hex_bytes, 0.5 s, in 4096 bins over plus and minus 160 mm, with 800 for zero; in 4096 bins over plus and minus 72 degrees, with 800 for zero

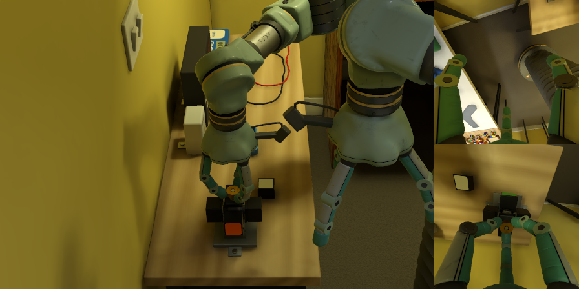R -23 757 864, 0 100 0, -46 0 -89, 18, tips 0 -18 146, 15 8 146, -15 8 146. L 147 556 600, 0 100 0, -21 0 98, 142, tips 0 82 147, 71 -41 147, -71 -41 147. Camera 862, -4 60 80, 100 7 0

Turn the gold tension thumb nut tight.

8008008008017FF8C9F99800800800800800800800800800800800800800800800000800800800800800800800800800
